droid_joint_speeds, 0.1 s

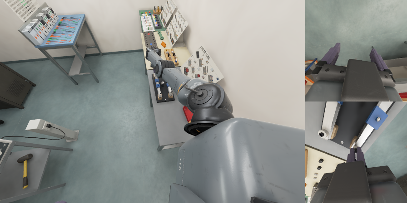R joints 46 47 52 17 50 -71 95, 314 -814 943, 0 0 -100, 47 88 0, 9. L joints 29 -2 14 76 -32 -106 20, 580 275 968, 0 0 -100, 0 -100 0, 94. Torso joints 556. Base. Head -77 60. Camera 175 -65 1672, 11 -48 -87, -98 -22 0

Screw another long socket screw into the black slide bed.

[0.03, 0.00, 0.04, -0.02, 0.06, 0.05, 0.35, 0.75, 0.00, 0.00, 0.00, -0.01, 0.00, 0.00, 0.00, 0.00, 0.001, 0.000, 0.000, 0.00, 0.00, 0.00]
